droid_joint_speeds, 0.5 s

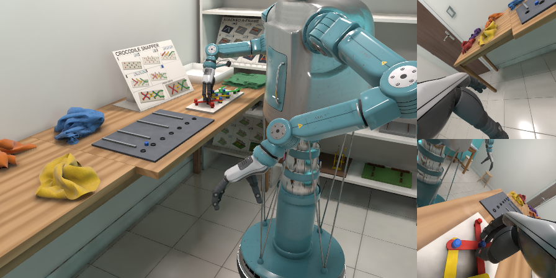R joints -26 56 27 98 98 -74 -79, 301 -458 46, 0 1 -100, 44 90 1, 21, tips 15 29 125, 24 65 126, 7 66 126. L joints -41 75 9 124 22 -38 57, 348 400 27, 0 0 -100, -100 0 0, 96, tips 15 12 123, 21 -106 124, 4 -106 125. Torso joints 309. Base. Camera 540 1181 569, -13 -90 -41, -99 14 0

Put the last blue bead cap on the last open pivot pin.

[0.14, 0.17, -0.16, 0.29, -0.03, 0.14, 0.45, 0.76, 0.000, 0.000, 0.000, 0.000, 0.000, 0.000, 0.000, -0.003, 0.000, 0.01, 0.00, -0.01, 0.00, 0.00, 0.00, 0.00, 0.00, 0.000, 0.000, 0.000, 0.000, 0.000, 0.000, 0.000, 0.000, 0.000, 0.001, 0.000, 0.000, 0.000]
